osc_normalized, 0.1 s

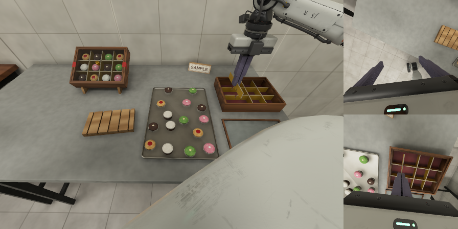R 373 -504 81, -6 4 -100, -55 -83 -1, 2. L 484 289 202, 0 0 -100, 0 -100 0, 128. Head -33 49. Camera 135 -43 410, 55 -36 -76, -55 -84 0

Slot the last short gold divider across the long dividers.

[-0.004, -0.013, -0.011, 0.000, 0.000, 0.000, 1.00, 0.000, 0.000, 0.000, 0.000, 0.000, 0.000, -1.00, 0.000, 0.000]
